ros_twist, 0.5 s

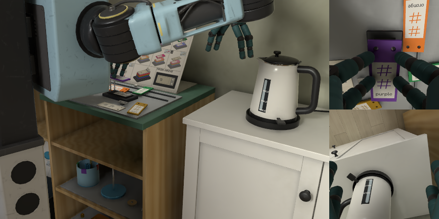R 508 -161 260, 0 0 -100, 0 100 0, 112, tips 19 -66 131, 19 66 131, -19 66 131, -19 -66 131. L 409 316 103, 0 0 -100, 98 20 0, 23, tips 19 20 130, 19 -19 130, -19 -19 131, -19 20 131. Base. Camera -339 -850 463, 62 71 -35, 76 -65 2

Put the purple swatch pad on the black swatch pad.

right_twist: {linear: {x: 0.000, y: 0.000, z: 0.000}, angular: {x: 0.00, y: 0.00, z: 0.00}}
right_gripper: {position: 0.112}
right_thumb: {thumb_x: 0.000, thumb_y: 0.000, thumb_z: 0.000}
right_index: {index_x: 0.000, index_y: 0.000, index_z: 0.000}
right_middle: {middle_x: 0.000, middle_y: 0.000, middle_z: 0.000}
right_ring: {ring_x: 0.000, ring_y: 0.000, ring_z: 0.000}
left_twist: {linear: {x: 0.005, y: -0.018, z: -0.004}, angular: {x: -0.01, y: -0.01, z: 0.03}}
left_gripper: {position: 0.008}
left_thumb: {thumb_x: 0.000, thumb_y: 0.000, thumb_z: 0.000}
left_index: {index_x: 0.000, index_y: 0.000, index_z: 0.000}
left_middle: {middle_x: 0.000, middle_y: 0.000, middle_z: 0.000}
left_ring: {ring_x: 0.000, ring_y: 0.000, ring_z: 0.000}
cmd_vel: {linear: {x: 0.000, y: 0.000}, angular: {z: 0.000}}
